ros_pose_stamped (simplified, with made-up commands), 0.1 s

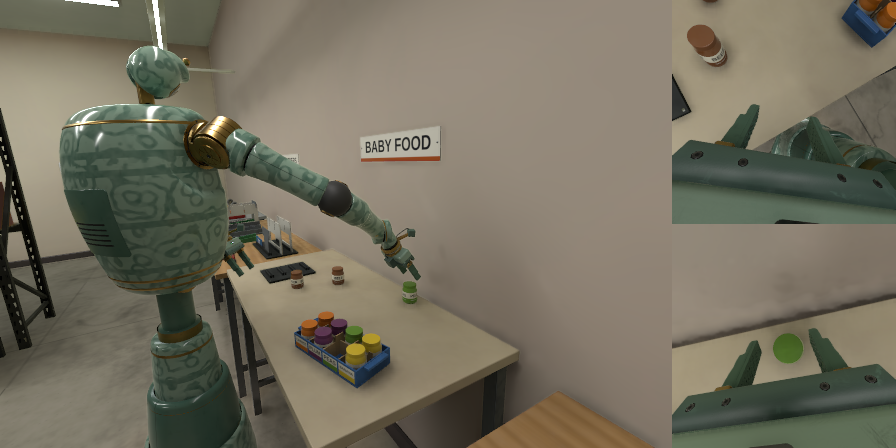R 493 -597 959, 45 -35 -82, -61 -79 0, 65. L 268 -36 990, 12 -56 -82, -98 -21 0, 65. Base. Camera -574 -849 1388, 87 44 -21, 44 -90 -5
right_pose: {position: {x: 0.4931, y: -0.5971, z: 0.9595}, orientation: {x: 0.903, y: -0.308, z: 0.283, w: 0.098}}
right_gripper: {position: 0.0647}
left_pose: {position: {x: 0.2682, y: -0.0361, z: 0.9904}, orientation: {x: 0.741, y: -0.599, z: 0.235, w: 0.191}}
left_gripper: {position: 0.0647}
base: {forward: 0.0000, left: 0.0000, turn_left: 0.000}

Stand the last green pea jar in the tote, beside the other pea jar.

right_pose: {position: {x: 0.4921, y: -0.5993, z: 0.9529}, orientation: {x: 0.903, y: -0.308, z: 0.283, w: 0.099}}
left_pose: {position: {x: 0.2673, y: -0.0378, z: 0.9907}, orientation: {x: 0.741, y: -0.599, z: 0.235, w: 0.190}}
base: {forward: 0.0001, left: 0.0002, turn_left: 0.000}
